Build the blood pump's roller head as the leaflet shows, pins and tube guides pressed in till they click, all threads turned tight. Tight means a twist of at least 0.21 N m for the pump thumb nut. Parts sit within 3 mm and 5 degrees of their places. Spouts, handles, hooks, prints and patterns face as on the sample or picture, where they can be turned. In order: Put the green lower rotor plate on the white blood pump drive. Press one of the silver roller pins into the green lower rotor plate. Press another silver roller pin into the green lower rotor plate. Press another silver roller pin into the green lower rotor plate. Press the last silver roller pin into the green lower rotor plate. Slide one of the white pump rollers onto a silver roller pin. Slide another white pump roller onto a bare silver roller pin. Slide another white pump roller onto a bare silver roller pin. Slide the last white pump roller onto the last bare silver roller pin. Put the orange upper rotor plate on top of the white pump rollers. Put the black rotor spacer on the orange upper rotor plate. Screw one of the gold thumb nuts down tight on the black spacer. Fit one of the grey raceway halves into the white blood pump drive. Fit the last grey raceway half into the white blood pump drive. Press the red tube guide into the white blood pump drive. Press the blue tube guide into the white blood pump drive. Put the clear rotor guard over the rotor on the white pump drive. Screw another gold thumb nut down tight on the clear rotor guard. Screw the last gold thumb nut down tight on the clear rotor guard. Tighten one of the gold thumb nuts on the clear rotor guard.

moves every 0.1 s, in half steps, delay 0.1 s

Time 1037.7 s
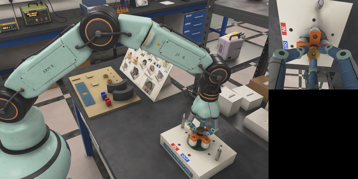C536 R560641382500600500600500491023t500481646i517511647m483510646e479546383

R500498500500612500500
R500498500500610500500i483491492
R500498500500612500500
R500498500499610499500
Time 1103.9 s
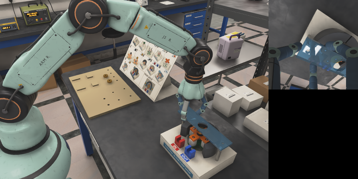C536 R550634399501600500550499414057t500465646i533519646m468519646e470536391

R501506499
R500506500
R500504500
hold
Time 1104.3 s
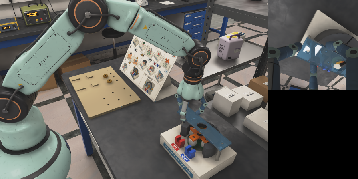C536 R550636399501600500550499413057t500465646i533519646m468519646e471537391

hold
hold
hold
R499502499501500501500
R499506499
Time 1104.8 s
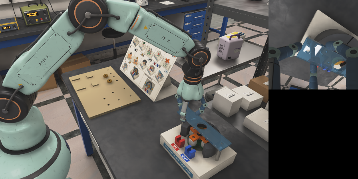C536 R550636399501600500550500413057t500465646i533519646m468519646e471537391

R499510499
R500510500
R500510500
R500512500
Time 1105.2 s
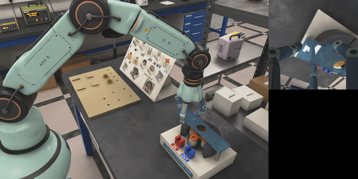C536 R550638399501600501550500413057t500465646i533519646m468519646e472538391

R499512501
R499510501
R500510500
R501510499
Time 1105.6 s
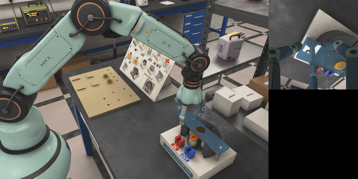C536 R550641399501600501550500413057t500465646i533519646m468519646e473539391

R500512500
R500508500i478491493
hold
R500500500
hold
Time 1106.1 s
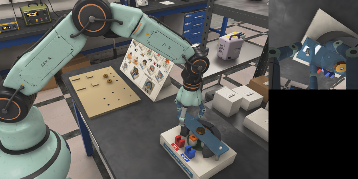C536 R550642399501600500550500413057t500465646i533520646m468519646e473539391

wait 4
Rt500506498i489495497m511495497
Rt500501500i499500500m501500500
Rt500498500i502501500m498501500
Rt500496500i503502500m497502500
R500500500t500493500i504502500m495503500
Rt500493500i505503500m495502500
